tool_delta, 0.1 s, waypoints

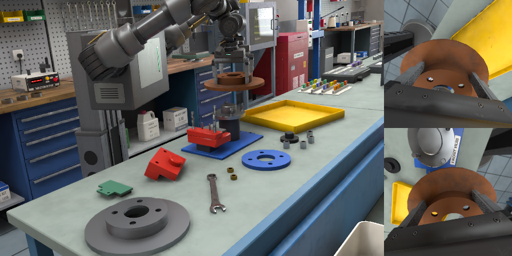R 134 255 1462, 2 99 10, -96 -1 29, 110. L 164 252 1565, -5 99 -11, 96 1 -28, 110. Base. Camera 459, -2 29 96, 100 7 0

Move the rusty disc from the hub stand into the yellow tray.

R487503491501493500499 L486498493499494501499 B500500501
